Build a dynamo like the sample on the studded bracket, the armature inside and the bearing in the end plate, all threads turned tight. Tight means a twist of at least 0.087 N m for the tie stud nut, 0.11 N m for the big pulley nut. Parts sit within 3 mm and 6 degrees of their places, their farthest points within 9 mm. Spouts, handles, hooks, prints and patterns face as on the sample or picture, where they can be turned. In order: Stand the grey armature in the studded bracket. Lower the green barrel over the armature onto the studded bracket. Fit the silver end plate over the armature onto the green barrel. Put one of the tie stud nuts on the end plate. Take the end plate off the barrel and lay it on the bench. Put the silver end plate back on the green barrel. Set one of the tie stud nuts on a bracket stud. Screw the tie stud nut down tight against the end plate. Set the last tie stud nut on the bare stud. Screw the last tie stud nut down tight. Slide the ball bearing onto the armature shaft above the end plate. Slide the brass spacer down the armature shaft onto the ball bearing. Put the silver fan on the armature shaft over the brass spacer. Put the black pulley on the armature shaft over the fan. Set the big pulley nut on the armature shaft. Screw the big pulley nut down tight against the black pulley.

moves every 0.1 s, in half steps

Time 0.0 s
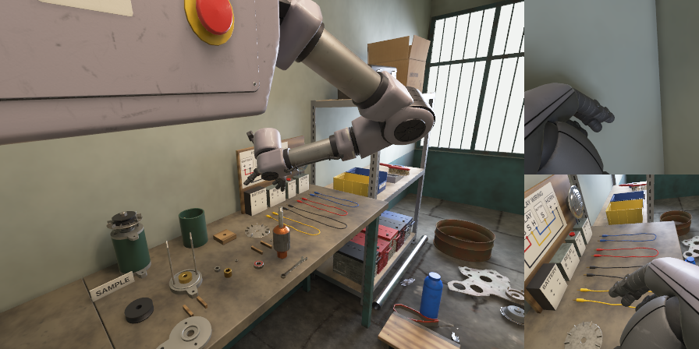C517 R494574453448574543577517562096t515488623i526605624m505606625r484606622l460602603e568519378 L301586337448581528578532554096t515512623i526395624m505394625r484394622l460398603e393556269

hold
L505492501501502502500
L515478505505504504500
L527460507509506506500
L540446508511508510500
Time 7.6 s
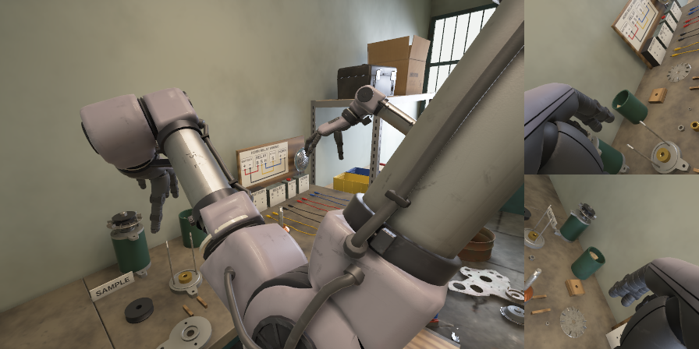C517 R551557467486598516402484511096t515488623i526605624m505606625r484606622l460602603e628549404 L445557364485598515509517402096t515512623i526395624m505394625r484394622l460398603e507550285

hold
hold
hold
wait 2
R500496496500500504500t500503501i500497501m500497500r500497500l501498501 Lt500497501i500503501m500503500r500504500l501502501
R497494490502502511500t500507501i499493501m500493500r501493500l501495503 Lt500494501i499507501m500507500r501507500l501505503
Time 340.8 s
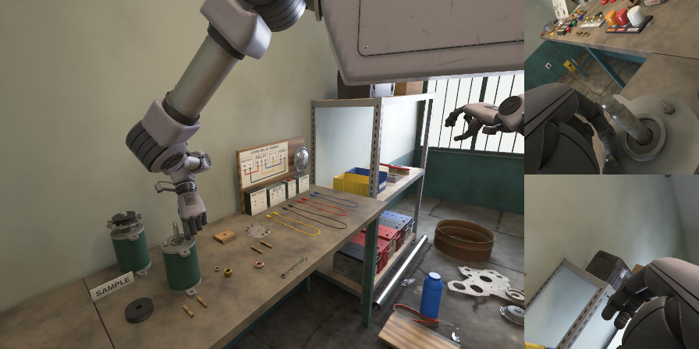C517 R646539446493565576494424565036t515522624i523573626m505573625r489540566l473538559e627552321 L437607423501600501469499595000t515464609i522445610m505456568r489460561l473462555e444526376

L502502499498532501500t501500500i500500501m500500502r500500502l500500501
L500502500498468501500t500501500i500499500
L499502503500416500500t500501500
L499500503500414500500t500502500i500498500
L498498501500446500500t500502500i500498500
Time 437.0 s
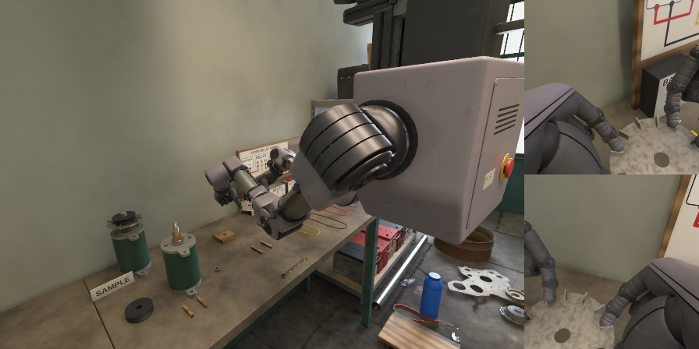C517 R485609506470587460431509572011t515528624i522563625m505545563r488543555l472540551e563582442 L467609491546587520553492415011t515472624i522437625m505455563r488457556l472460551e506582399

R473410505500490500500 L477410497499490498500m500500499
R473408505500490500500 L476408498500490500500
R474412507500490500500 L477414497500490500500
R475424506500490500500 L480424498500492500500
R481442504500492500500 L485442498500494500500
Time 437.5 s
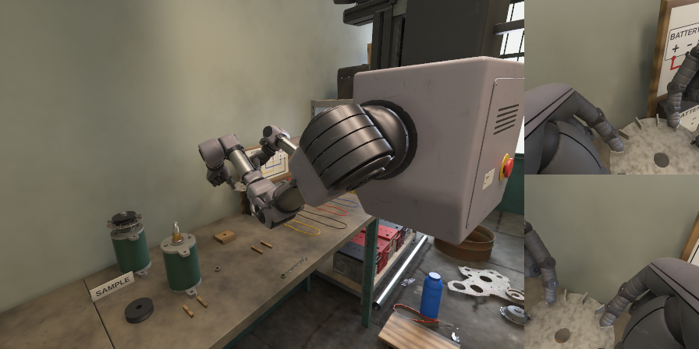C517 R479588507473587458425508565011t515528624i522563625m505545563r488543555l472540551e557569449 L461587491544587524560492420011t515472624i522437625m505455562r488457556l472460551e503576402

R488462503500494500500 L489460497500496500500
R495478503 L495478499
hold
hold
hold
B499502504
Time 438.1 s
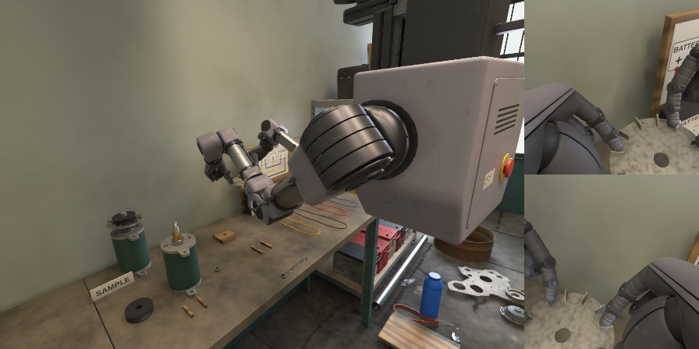C517 R477584507474587458424509564011t515528624i522563625m505545563r488543555l472540551e555565451 L460583491544587524561491421011t515472624i522437625m505455562r488457556l472460551e502574404

B494509516
Rt502513497 B486518534
R496502493t502511497i499490497 B477527551
Rt502507499i500494499 B472533562
Rt501508498i499493498 B469536569
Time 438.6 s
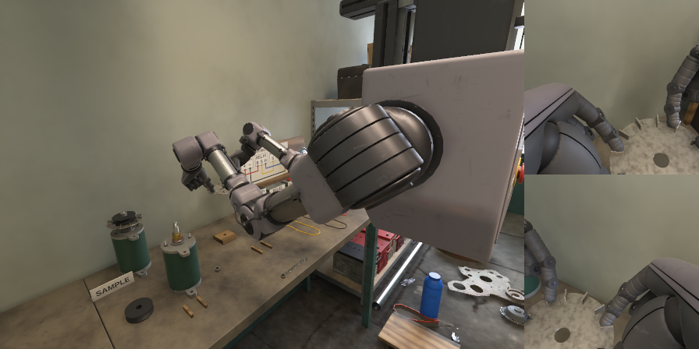C517 R457584481480587455416509554011t515528624i522563625m505545563r488543555l472540551e541565435 L442583462540587530571491430011t515472624i522437625m505455562r488457556l472460551e494574381

Rt501509498i499491497 Lt502492498i499509498 B469536570
Rt501508498i499492498 Lt502495499i499505499m500500501r500500501l500500501 B471533564
Rt501510497i499491497 Lm500500502 B476527553
Rt501511497i499490497 Lm500500503r500501502l500501502 B483520539
Rt502512497i499488496 Li499507498 B492511521
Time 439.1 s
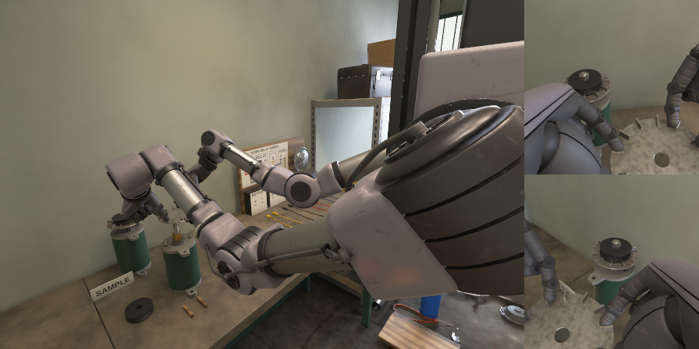C517 R431584431490587451407509535011t515528624i522563625m505545563r488543555l472540551e523565405 L420584410533587537584491446012t516473625i522436626m505455564r488458557l472460552e489574343

Lt501492498i499508497m500500501r500500501
Lt501491498i499509497m500500499r500499499l500499499
Lt501489497i499510497m500500498
Lt501488497i499511497
Lt502487496i499512496r500500499l500500499
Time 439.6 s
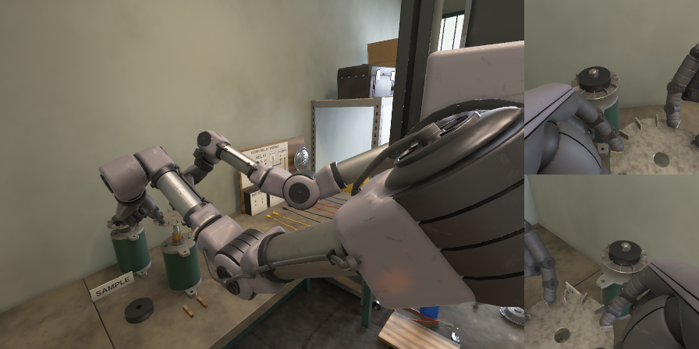C517 R430584430490587451406508534011t516528624i522563625m505545563r488543555l472540551e522565404 L419584408533587538584491447011t515472624i522436625m505455564r488457557l472460552e488574341

Li499513496
L500498500t502488497
hold
hold
hold
R501502502 L500502500
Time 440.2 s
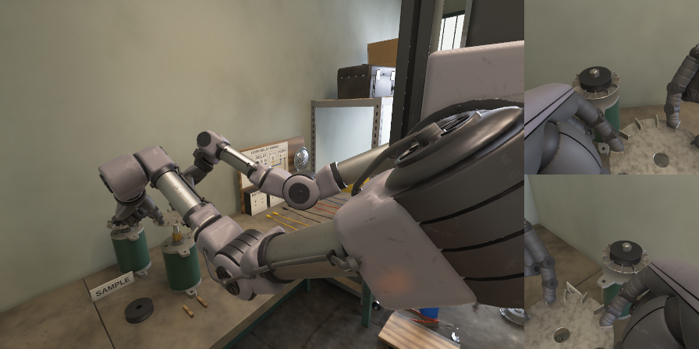C517 R430584430490587451406508534011t516528624i522563625m505545563r488543555l472540551e522565404 L419583408533587538584491447011t516472624i522437625m505455563r488457556l472460551e488574341

R503506501 L503506501
R504510502 L503510501
R504514502499500498500 L504514502499500498500
R503518501 L503518501
R501520502 L502520499
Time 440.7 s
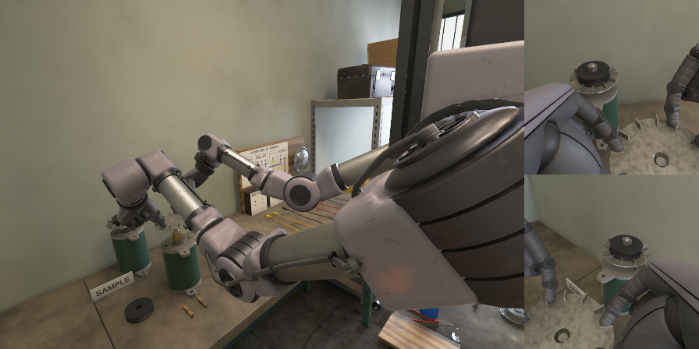C517 R430587430491587451406509534011t516528624i522563625m505545563r488543555l472540551e523566404 L420587409533587537584490447011t516472624i522437625m505455563r488457556l472460551e489575341

R500520500 L500520500
R500518500 L498518501
R498514501 L498514501
R498510501 L500510500
R500506500 L499506498
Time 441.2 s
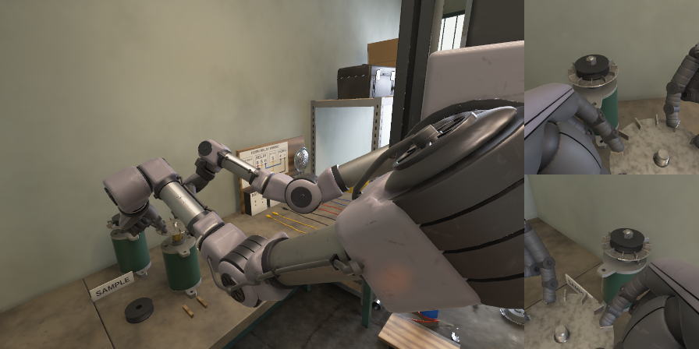C517 R430591430491587451406509534011t516528624i522563625m505545563r488543555l472540551e523568404 L420591409533587537584491447011t516472624i522437625m505455563r488457556l472460551e490577340

L499504498
R502502499
L502502499
R501504502 L502502499
R501504502 L502504499
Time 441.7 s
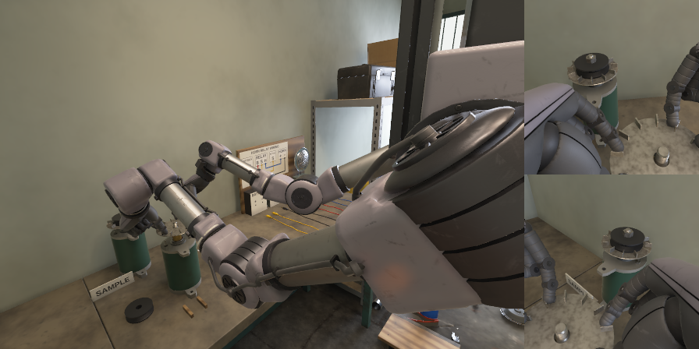C517 R431592430491587451406509534011t516528624i522563625m505545563r488543555l472540551e524568403 L420592408533587538584491447011t516472624i522437625m505455563r488457556l472460551e491577340

R501508502 L500506500
R500510500 L498510501
R500514500 L498514501
R498516501 L500516500
R498514501 L500514500
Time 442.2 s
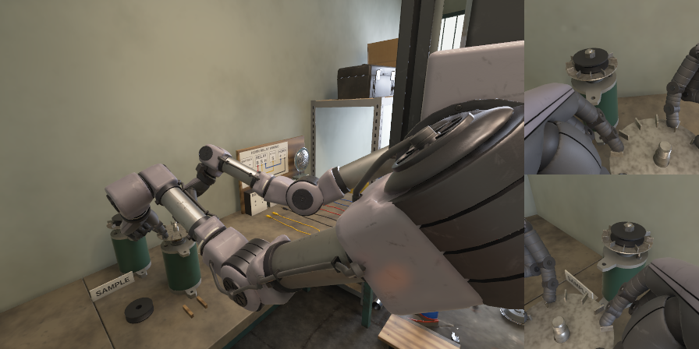C517 R430595430491587451406509534011t516528624i522563625m505545563r488543555l472540551e524569403 L420595408533587537584491447011t516472624i522437625m505455563r488457556l472460551e491578339

R500510500 L500510500
R500506500 L499506498
L499502498
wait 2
Rt501509498i499491497 L500500500t501491498i499509497
Rt500503499i500497499 Lt500497499i500503499
Rt500499500i500501500 Lt500501500i500499500
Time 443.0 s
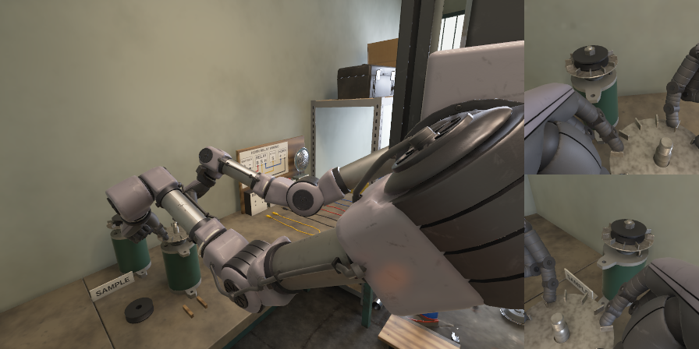C517 R430596430491587451406509534013t515527624i522564625m505545563r488543555l472540551e524570403 L420596408533587537584491447013t515473624i522436626m505455563r488457556l472460551e491579339

hold
Rt500499500i500501500 Lt500501500i500499500
hold
Rt500497500i500503500 Lt500503500i500497500
Ri500503500 Lt500503500i500497500
Li500497500m500500501r500500501l500500501
Lm500501505r500501505l500501504
Lt500499500m500500506r500503506l501502505
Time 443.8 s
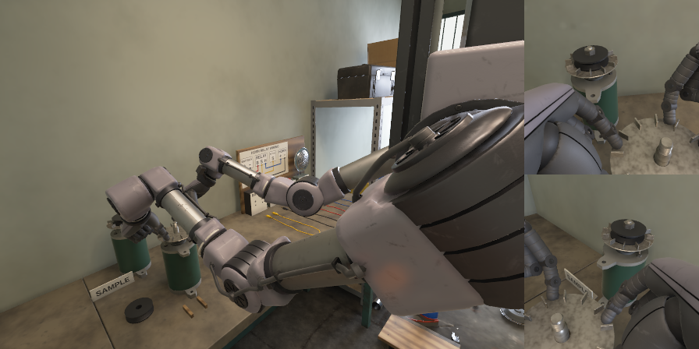C517 R430596430491587451406509534018t515523624i522568625m505545563r488543555l472540551e524570403 L420596408533587537584491447018t515477624i522431626m505456565r488458558l472460552e491579339

Rm500500502r500499502l500499501 Lt500499500m500500506r500502507l501502506
Lm500500506r500501505
Ll500500503
Lr500500502
R500498500 L500498500m500500501l500500501
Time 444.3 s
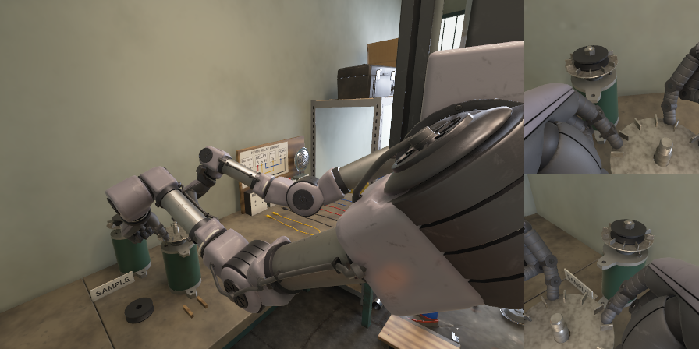C517 R430596430491587451406509534018t515523624i522568625m505545565r488542557l472539551e524570403 L420596408533587537584491447017t515476624i522431626m505456573r489460565l473462559e491579339

hold
R500494500m500499501l500500501 L500494500
R500488500i500501500m500499505r500499504l500499504 L500486500
R500470500m500500506r500499505l500499505 L500470500
R500452500t500501500m500500506r500499506l500499505 L498452501
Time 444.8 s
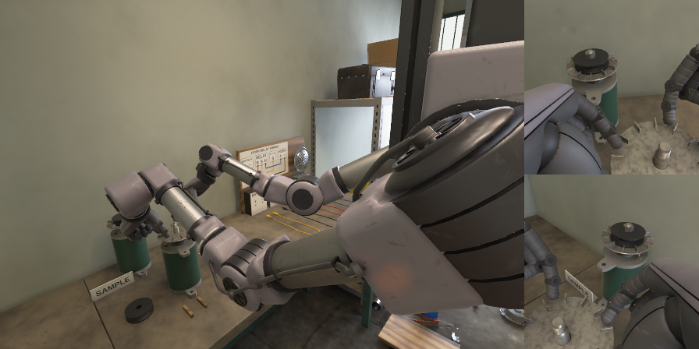C517 R431593430491587451406509534018t515523624i522569625m505544569r489541561l473538555e524569403 L420593408533587537584491447017t515476624i522431626m505456574r489460566l473462559e491578339

R498438501m500500504r500499505l500499504 L498440501
R498436501m500500503 L500436500
R500446500m500500502 L500446500
R502464499l500500501 L500462500
R501482497 L500482500
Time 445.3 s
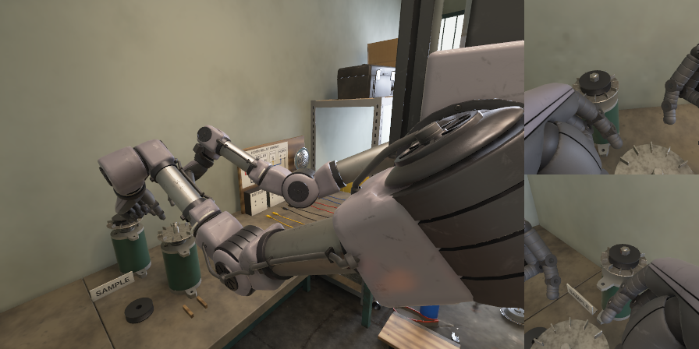C517 R430580430491587451406509534017t515524624i522569625m505544574r489540566l473537559e522564404 L420579408533587537584491447017t515476624i522431626m505456574r489460566l473462559e488572342

hold
R500500500
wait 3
Lt500501500i500498500m500500501
Lt499509502i501489502m500499512
Lt499521502i502477502m500487534
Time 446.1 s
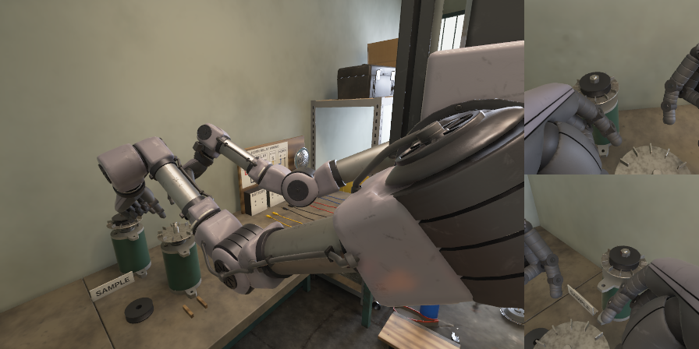C517 R431579430491587451406509534017t515524624i522569625m505544574r489540566l473537560e521563405 L420579408533587537584491447026t515482626i523424627m505456582r489460566l473462559e488572342

Lt500530499i503473500m500457547
Lt501526496i502476496m500443536
Lt501516497m500459516
Lm500475502
hold
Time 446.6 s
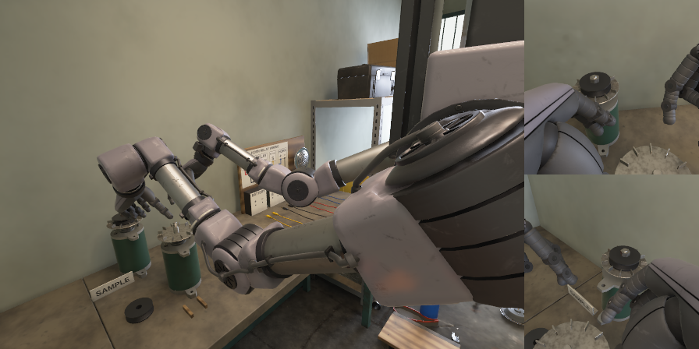C517 R431579430491587451406509534017t515524624i522569625m505544574r489540566l473537560e521563405 L420579408533587537584491447096t515512623i525399626m505397626r489460566l473462559e488572342

hold
hold
R508498502504500502500t500497500i500503500 L496510493498500501500t500493501i500500499m500503499
R520494506509500506500 L490522483496500505500t500492501i500502499m500505499
R541488510514502515500 L481544465491500508500i500501499
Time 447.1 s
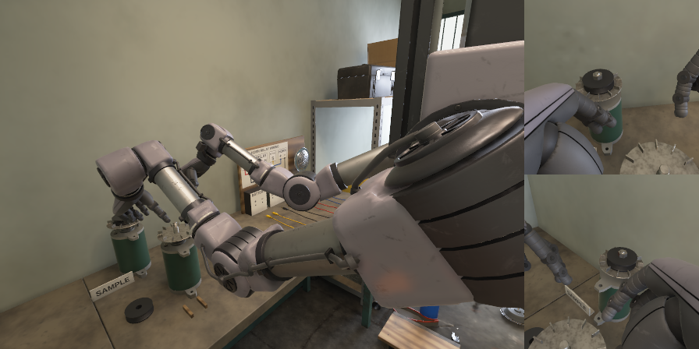C517 R433578431488588454406505534021t515522624i523571625m505544574r489540566l473537560e522566404 L419582406531588536584491447090t516505624i525402626m505398625r489460566l473462559e488573341

R562482514521502523500 L472562449487502513500i500500499m500506500
R584480519528502530500 L463578436483502515500t499498501m500502501
R595476522532502534500 L459588429483500518500t500493501i500502501m500504501r500500499l500500499
R604474526534502538500 L453596423479500520500t499500500i500502500m500502500r500500501l500500501
R604474526534502538500 L455598422479502520500r500500501
